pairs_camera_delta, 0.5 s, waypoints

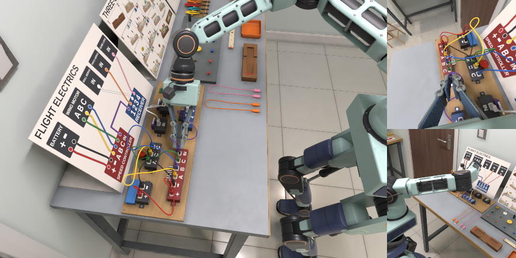R -43 36 821, -7 92 39, -99 -11 8, 7. Base. Camera 764, -1 -57 -82

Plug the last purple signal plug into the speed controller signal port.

position x=+3 y=+3 z=+1 rotation rx=+0.2 ry=+0.1 rz=+0.1 grip=-7 | base forward=+0 left=+0 turn_left=+0.0
